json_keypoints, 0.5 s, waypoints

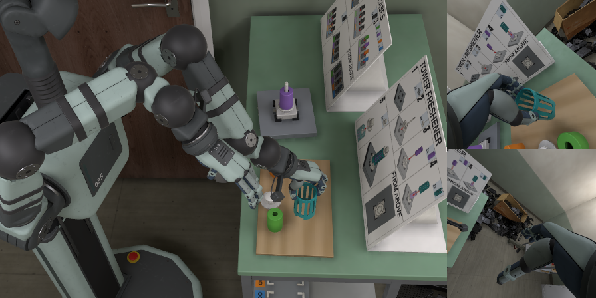R 472 -60 1288, 0 0 -100, 99 -15 0, 81, tips 13 -10 103, 18 89 104, 3 90 105, -11 90 102. L 557 162 997, 1 1 -100, -82 -57 -1, 46, tips 13 -9 104, 18 -67 105, 3 -68 105, -11 -62 102. Base. Camera 733 -627 2165, -28 57 -78, 93 36 -7
{"right": {"points": [471.7, -60.3, 1408.4, 422.3, -52.8, 1288.2, 521.8, -67.9, 1288.5], "thumb": [12.5, -10.4, 103.3], "index": [17.8, 89.0, 104.3], "middle": [3.3, 89.6, 105.3], "ring": [-10.5, 89.9, 102.2]}, "left": {"points": [556.7, 161.1, 1116.7, 530.2, 142.8, 996.5, 584.4, 180.7, 996.9], "thumb": [12.7, -8.9, 104.4], "index": [18.0, -67.2, 105.2], "middle": [3.0, -68.2, 105.1], "ring": [-10.8, -62.3, 101.5]}, "base": [0.0, 0.0, 0.000]}

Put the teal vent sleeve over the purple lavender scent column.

{"right": {"points": [471.8, -58.5, 1408.4, 422.4, -51.2, 1288.2, 521.9, -66.2, 1288.6]}, "left": {"points": [519.9, 347.4, 1177.6, 503.6, 328.7, 1057.4, 536.7, 368.2, 1057.8], "thumb": [14.6, -37.7, 98.4], "index": [17.2, -49.1, 101.4], "middle": [4.1, -58.2, 102.6], "ring": [-10.5, -59.9, 101.1]}, "base": [0.2, 0.0, 0.000]}
